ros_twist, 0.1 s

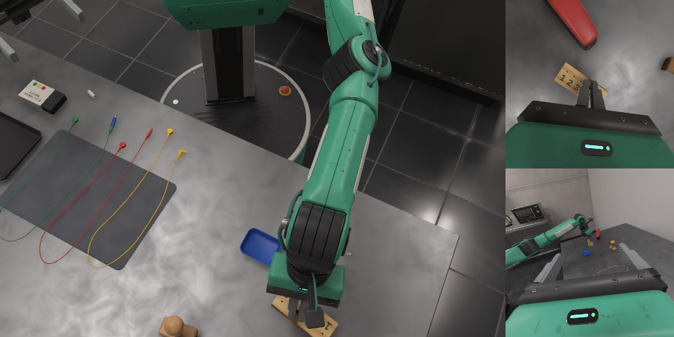R 449 -316 307, 78 61 -14, 62 -79 0, 110. L 864 32 41, 29 -10 -95, -34 -94 -1, 5. Camera 1027 -69 839, -49 7 -87, 13 99 1

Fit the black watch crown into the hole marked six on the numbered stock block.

right_twist: {linear: {x: 0.000, y: 0.000, z: 0.000}, angular: {x: 0.00, y: 0.00, z: 0.00}}
right_gripper: {position: 0.110}
left_twist: {linear: {x: -0.064, y: -0.049, z: 0.011}, angular: {x: 0.00, y: 0.00, z: 0.00}}
left_gripper: {position: 0.007}
